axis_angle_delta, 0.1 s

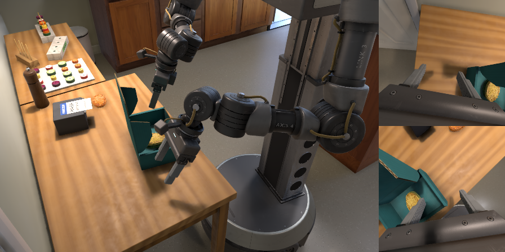R 428 -118 110, 32 -15 -94, -44 -90 -1, 84. L 500 210 115, 51 -1 -86, -2 -100 0, 76. Base. Camera 625 727 707, -27 -71 -65, -93 37 -2

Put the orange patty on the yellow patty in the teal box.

right position: -0.1 -5.3 -0.1; rotation: 0.07 0.01 -1.00 10.3
left position: 0.0 0.0 0.0
base: 0.0 0.0 0.0
